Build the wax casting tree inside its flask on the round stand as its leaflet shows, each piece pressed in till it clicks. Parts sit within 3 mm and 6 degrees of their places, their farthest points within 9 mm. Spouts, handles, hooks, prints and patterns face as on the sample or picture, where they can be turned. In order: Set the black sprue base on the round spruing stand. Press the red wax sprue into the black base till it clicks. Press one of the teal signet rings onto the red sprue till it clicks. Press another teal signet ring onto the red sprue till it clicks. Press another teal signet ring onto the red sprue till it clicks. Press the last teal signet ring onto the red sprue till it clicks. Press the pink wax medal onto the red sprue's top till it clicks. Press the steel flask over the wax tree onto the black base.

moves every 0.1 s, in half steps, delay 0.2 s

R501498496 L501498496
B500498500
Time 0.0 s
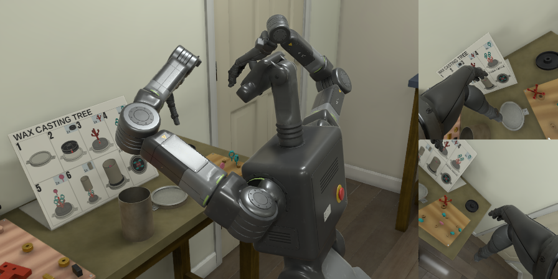C524 R531628642500600500413500550096t515488623i521606624m504606625r487607622l472604602e607632649 L462638597500600500587500450096t515512623i521394624m504394625r487393622l472396602e458610512

B499493499
B497485497
B495478495
R507498503 B494470494
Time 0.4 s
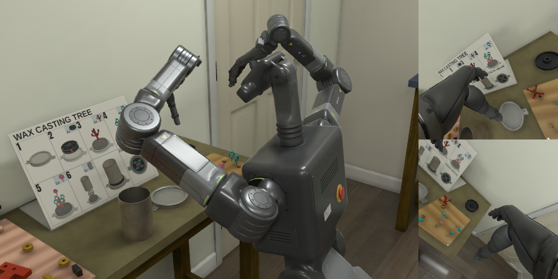C524 R533628643500600500413500550096t515488623i521606624m504606625r487607622l472604602e609633651 L463638599500600500587500450096t515512623i521394624m504394625r487393622l472396602e460610515

B493464493
B492457492
B491453491
L500498498 B490448490
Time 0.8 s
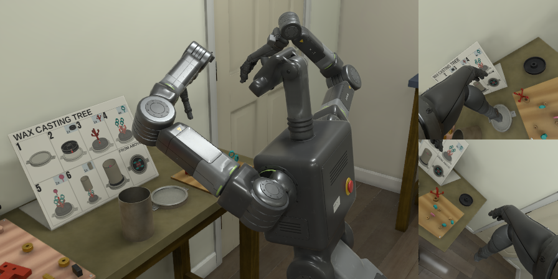C524 R546628656500600500415500552096t515488623i521606624m504606625r487607622l472604602e622633661 L475638613500600500586500448096t515512623i521394624m504394625r487393622l472396602e470610528

B489444489
B489441488
B488439488
B488438488
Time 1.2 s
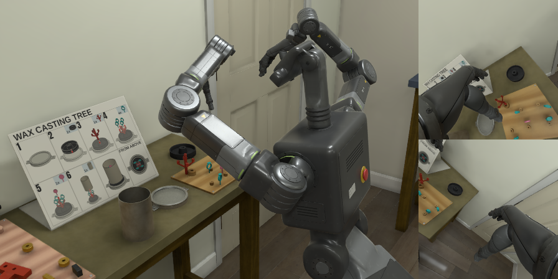C524 R566628674500600500416500555096t515488623i521606624m504606625r487607622l472604602e642633676 L494638633500600500584500446096t515512623i521394624m504394625r487393622l472396602e486610548

B488437488
B488437488
B488440488
B488441488
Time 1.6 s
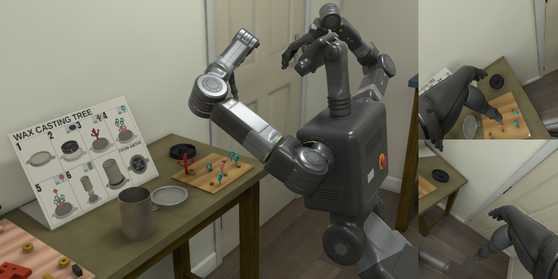C524 R589628694500600500418500557096t515488623i521606624m504606625r487607622l472604602e664632694 L515638656500600500582500443096t515512623i521394624m504394625r487393622l472396602e504610571

B489445489
B490449490
B491453491
B493459492
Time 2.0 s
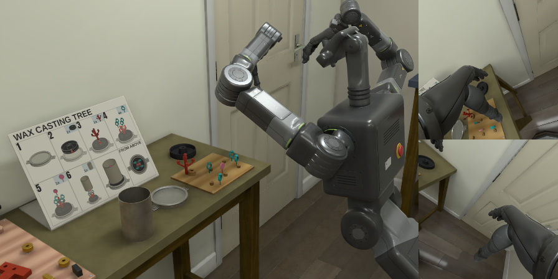C524 R610628711500600500420500560096t515488623i521606624m504606625r487607622l472604602e686632708 L536638675500600500580500440096t515512623i521394624m504394625r487393622l472396602e522610591

B494465493
B495472495
B495478496
B497486497
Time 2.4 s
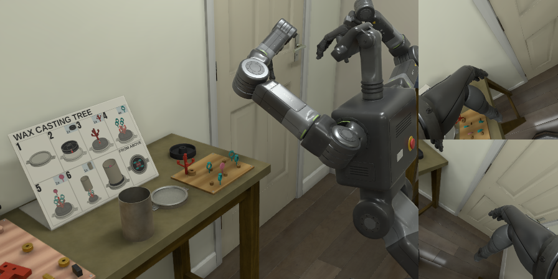C524 R624628722500600500421500562096t515488623i521606624m504606625r487607622l472604602e700632718 L549638688500600500579500439096t515512623i521394624m504394625r487393622l472396602e533610603

hold
hold
hold
hold
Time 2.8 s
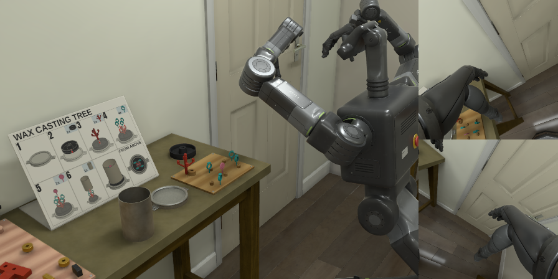C524 R628628724500600500422500562096t515488623i521606624m504606625r487607622l472604602e703632719 L553638690500600500578500438096t515512623i521394624m504394625r487393622l472396602e536610606

hold
hold
hold
hold
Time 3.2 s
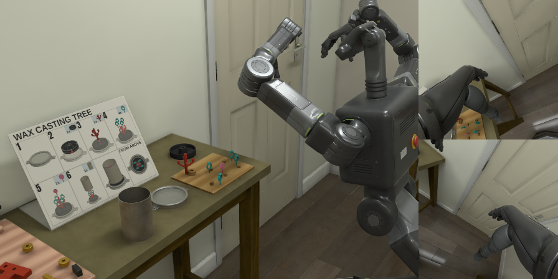C524 R628628724500600500422500562096t515488623i521606624m504606625r487607622l472604602e703633719 L552638690500600500579500438096t515512623i521394624m504394625r487393622l472396602e536610606

hold
hold
R502498498 L502498498i499500500m500513500r500505501
Li497500500m500539491r500528499l501515506
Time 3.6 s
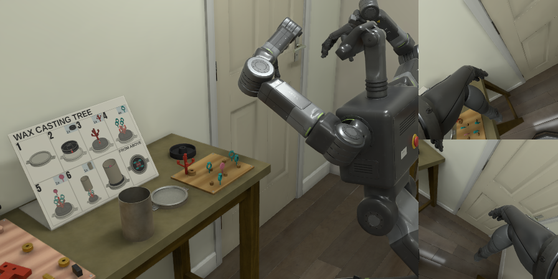C524 R628628724500600500422500562096t515488623i521606624m504606625r487607622l472604602e703632719 L552638690500600500579500438096t515512623i521394624m504394625r487393622l472396602e536610606

Li495500500m501556468r501560477l505546502
Li495500500m502545454r502558452l507563477
Lm502521461r505532448l506545454
Lr502506469l504516459
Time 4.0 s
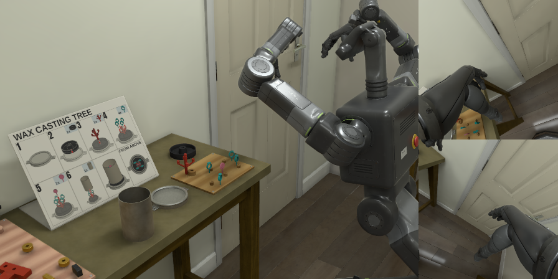C524 R628628724500600500422500562096t515488623i521606624m504606625r487607622l472604602e703633719 L552638690500600500579500438074t515512623i516395624m505451594r489453598l475445602e536610606

Ll501500481
Lr500500498l500499494
Lr500500499
hold
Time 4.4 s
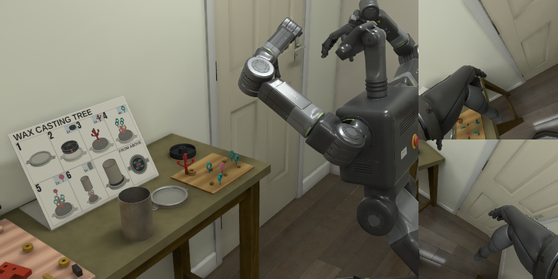C524 R628628724500600500422500562096t515488623i521606624m504606625r487607622l472604602e703633719 L552638690500600500579500438072t515512623i515395624m506456575r490460566l479461560e536610606

Ll501500499
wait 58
L499498496i500502501
L491498493t500494502i500512502
L476498488t500489501i500517501
L450498480500502500500t500489501i500513500
L428500471t500489500i500510500
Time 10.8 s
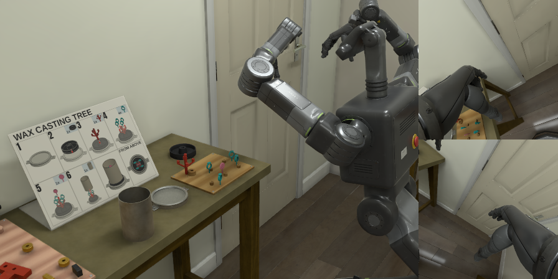C524 R628628724500600500422500562096t515488623i521606624m504606625r487607622l472604602e703632719 L551638690500600500579500438060t515507625i515407626m506456575r490460566l479461560e535611605

L409506465500502500500t500489500i500511500
L400516462500504500500t500488500i500512500
L398530462t500489500i500505500e456532444
L405542463502506500500t500490500i500504500e458534440
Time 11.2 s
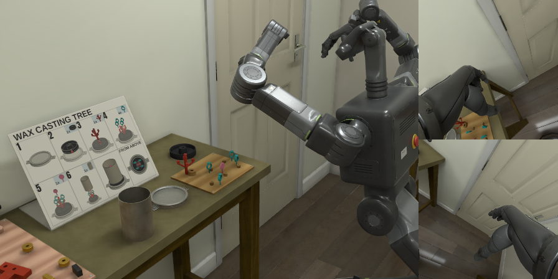C524 R628628724500600500422500562096t515488623i521606624m504606625r487607622l472604602e703632719 L534640684500600499577499437038t515492625i515421625m506456575r490460566l479461560e527615597

L409556465t500499500i500505500m500500499l500500499
L415564465500506502500t500491499i501515498m500500497r500500497l500500498
L420574469500506500500t500498500i499500500m499500500r499500500l499500500
L420574471500506500500t500493499i500502499m499500500r499500500l500500501
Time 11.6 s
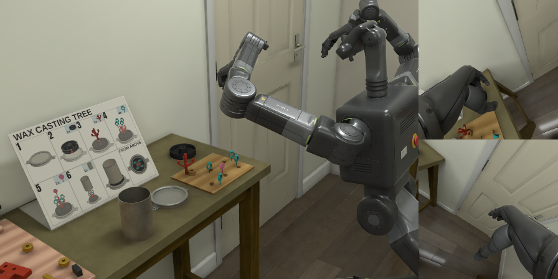C524 R628628724500600500422500562096t515488623i521606624m504606625r487607622l472604602e704632719 L516650678500600500575500434026t515484625i515429625m506456573r490460566l479461559e519623586

L422574470500504500500t500501500i500493501m500500501r500500501l500500501
L420572469500504502500
L419570467502504502500
L415568465502506500500e486540464
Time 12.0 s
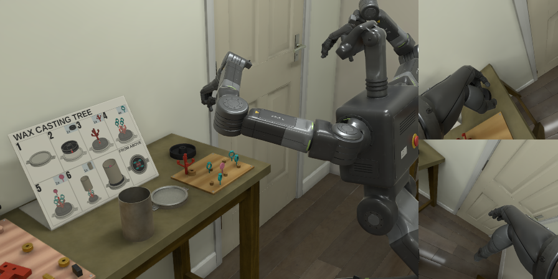C524 R628628724500600500422500562096t515488623i521606624m504606625r487607622l472604602e704632719 L501665672500600499573499431024t515481624i515426625m506456574r490460566l479461560e515633578

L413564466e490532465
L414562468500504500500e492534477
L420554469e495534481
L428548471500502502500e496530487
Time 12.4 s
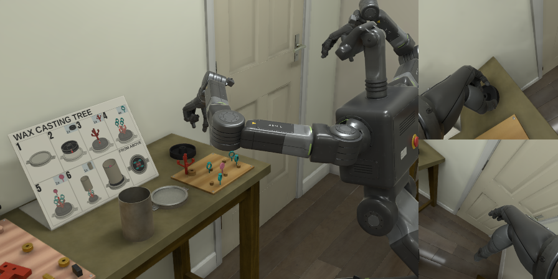C524 R628628724500600500422500562096t515488623i521606624m504606625r487607622l472604602e704633719 L484678666501600500570499429026t515481624i515425626m506456574r490460566l479461560e512640571

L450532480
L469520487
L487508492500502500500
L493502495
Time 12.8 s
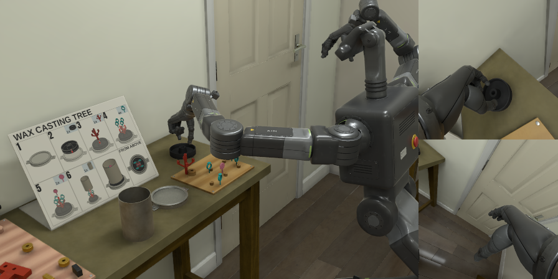C524 R628628724500600500422500562096t515488623i521606624m504606625r487607622l472604602e704633719 L473686662500600500570500428026t515481624i515425626m506456574r490460566l479461560e512645569

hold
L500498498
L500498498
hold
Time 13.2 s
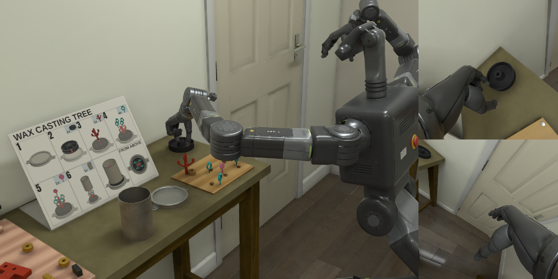C524 R628628724500600500422500562096t515488623i521606624m504606625r487607622l472604602e703633719 L472686662500600500569500428026t515481624i515425626m506456574r490460566l479461560e512645569

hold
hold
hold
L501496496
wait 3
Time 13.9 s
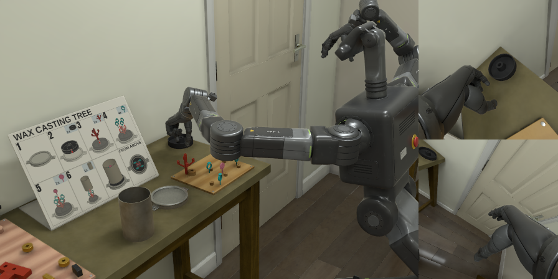C524 R628628724500600500422500562096t515488623i521606624m504606625r487607622l472604602e703633719 L472686662500600500569500428026t515481624i515425626m506456574r490460566l479461560e512645569

L499494508
L498492525
L494488552502506500500
L490490575500510502500
L487496589500512502500
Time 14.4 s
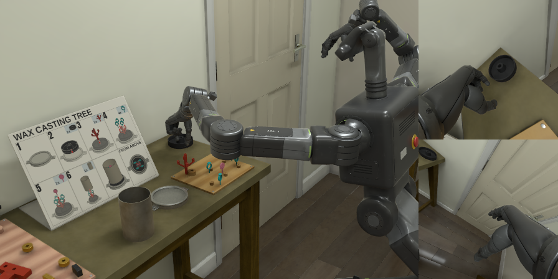C524 R628628724500600500422500562096t515488623i521606624m504606625r487607622l472604602e703633719 L472685665500600500569500428026t515481624i515425626m506456574r490460566l479461560e512645574

L488504587500510502500
L490508562
L494506537502504500500
L496502515
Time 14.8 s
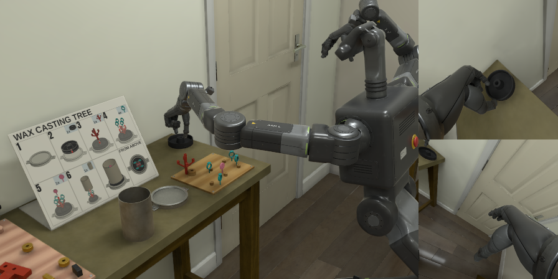C524 R628628724500600500422500562096t515488623i521606624m504606625r487607622l472604602e703633719 L469685682500600500564500423026t515481624i515425626m506456574r490460566l479461560e517646593

L499500506
hold
L500498500
hold
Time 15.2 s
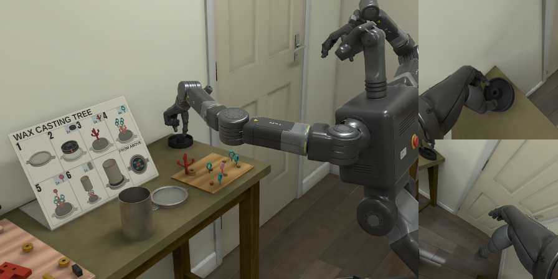C524 R628628724500600500422500562096t515488623i521606624m504606625r487607622l472604602e703633719 L469686685501600500563500422026t515481624i515425626m506456574r490460566l479461560e519646596

hold
hold
L500506498
L500514498500500502500
L500524498
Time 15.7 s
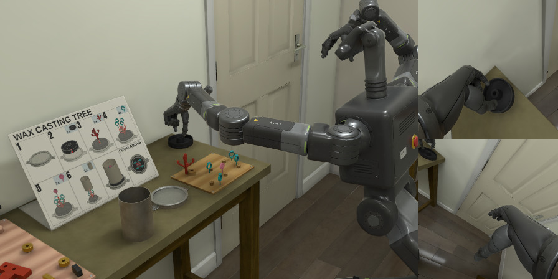C524 R628628724500600500422500562096t515488623i521606624m504606625r487607622l472604602e703633719 L469686686500600500563500422026t515481624i515425626m506456574r490460566l479461560e519646596

L500528498
L500526498
L502520498
L502508498
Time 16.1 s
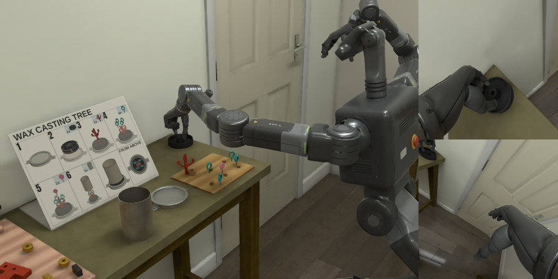C524 R628628724500600500422500562096t515488623i521606624m504606625r487607622l472604602e703633719 L468691686499600500563501422026t515481624i515425626m506456574r490460566l479461560e518649596

L501502496
hold
Lt500494500i500505500
hold
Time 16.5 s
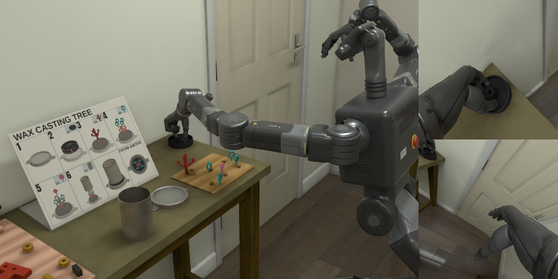C524 R628628724500600500422500562096t515488623i521606624m504606625r487607622l472604602e703633719 L469693686499600500563501422026t515481624i515425626m506456574r490460566l479461560e518650596

Li500506500
Lt500496500i500506500
Lt500496500i500506500
Li500503500
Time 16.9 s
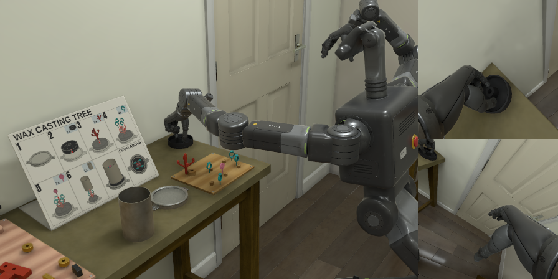C524 R628628724500600500422500562096t515488623i521606624m504606625r487607622l472604602e703633719 L469693686499600500563501422017t515476624i516431626m506456574r490460566l479461560e518650596

Lt500501500
Lt500494499i501509498l500500499
Lt501488497i502515496m500500497r500500497l501500497
Lt501482495i502518494
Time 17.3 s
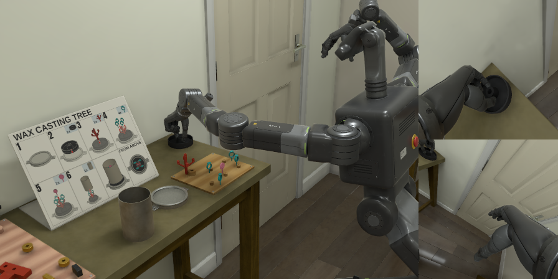C524 R628628724500600500422500562096t515488623i521606624m504606625r487607622l472604602e703633719 L469693686499600500563501422014t515474624i516434626m506456574r490460566l478461559e518650596

Lm500500497r500500497l501499497
Lt501482495i502517494m500500497r500500497l501500497
Lt501487497i502512497m500500497r500500497l500500498
Lt501492498i501508498m500500497r500500497l500500498
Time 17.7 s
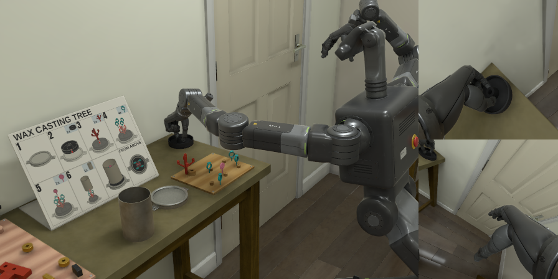C524 R628628724500600500422500562096t515488623i521606624m504606625r487607622l472604602e703633719 L469693686499600500563501422012t515473624i515436625m506456570r490460562l479460556e518650596

Lm500500497r500500497l500500498
Lm500500497r500499498l500499498
L500490498m500500497
L501480494e498484502
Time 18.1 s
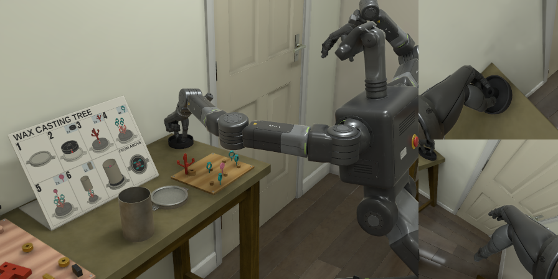C524 R628628724500600500422500562096t515488623i521606624m504606625r487607622l472604602e703633719 L469693686499600500563501422013t515474624i515435625m507456566r491460558l479460553e518650596

L500462476m500499499r499499499l500499499
L500448453500498500500
L498438429t501490498m500499499r499499499
L498430417t501488497i502511497r500499499
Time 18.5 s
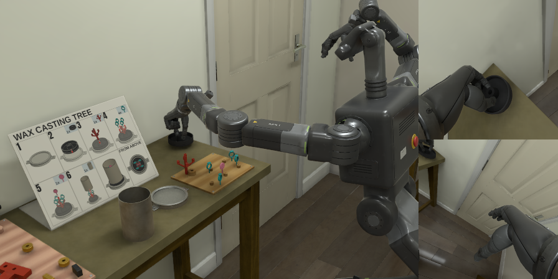C524 R628628724500600500422500562096t515488623i521606624m504606625r487607622l472604602e704633719 L469688682499600500563500422014t515474624i515435626m507455564r490459557l478459552e517646591

L497428409500498500500t501486497i502512497
L499430409t501485496i502514496r500499499
L498438405500498498500t501484496i502516495e492474416
L497446399500498498500t501483495i503518494e495478412
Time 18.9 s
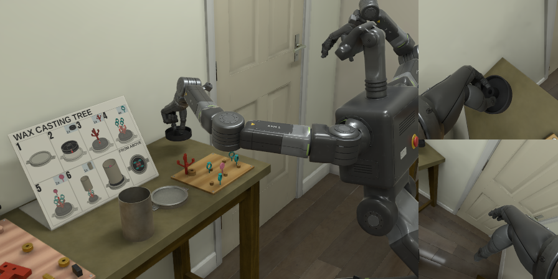C524 R628628724500600500422500562096t515488623i521606624m504606625r487607622l472604602e704633719 L468675666499600500564501423013t515473624i515435626m507455563r490458557l478459552e513642575

L497456395500496498500l500499499e501486407
L498470391e503496408
L498478389500496500500
L497488387
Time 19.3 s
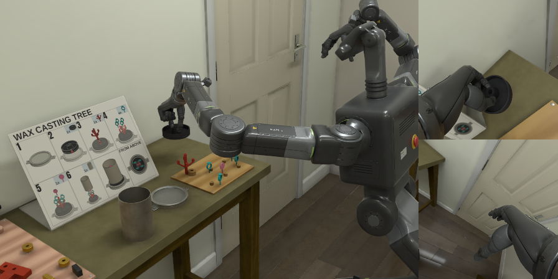C524 R628628724500600500422500562096t515488623i521606624m504606625r487607622l472604602e704633719 L468667646499600500565501424013t515473624i515436625m507455563r490457556l478458551e512639557

L498496389
L497498387500498498500
L498498389500496498500
L498496389
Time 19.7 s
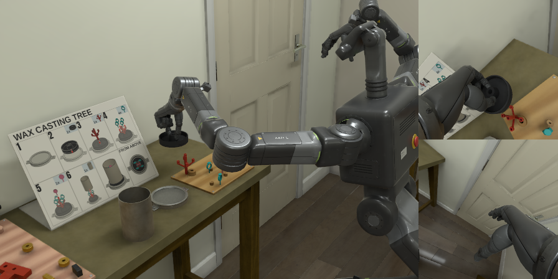C524 R628628724500600500422500562096t515488623i521606624m504606625r487607622l472604602e704633719 L467666625499600500567501425013t515473624i515436625m507455563r490457556l478458551e516641538

L500498389498496500500
L500498389
L500504389500496500500
L498514391
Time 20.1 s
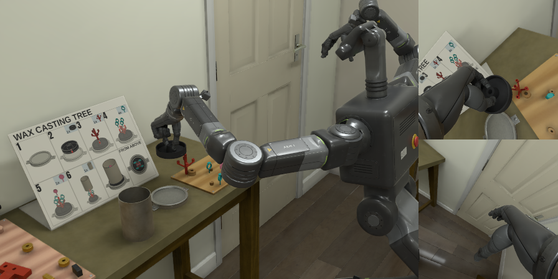C524 R628628724500600500422500562096t515488623i521606624m504606625r487607622l472604602e704633719 L466666603499600500569501427013t515473624i515436625m507455563r490457556l478458551e522644523

L498538403
L499562423500498498500
L500582449
L500586474
